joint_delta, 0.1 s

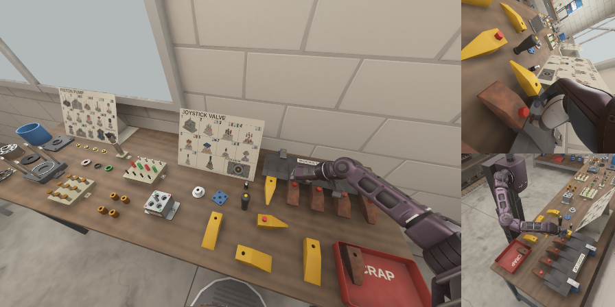R joints 60 47 -72 81 99 -49 -76, 555 -160 113, 34 0 -94, 1 100 0, 6, tips 13 26 103, 14 53 104, 5 37 61, -8 34 55, -18 33 50. Torso joints 788. Base. Camera 130 17 651, 68 17 -71, 25 -97 0

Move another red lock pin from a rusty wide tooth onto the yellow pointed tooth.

R486490502480502508481507t500497501i499502501m500500500r500500500l501500500 B500500500
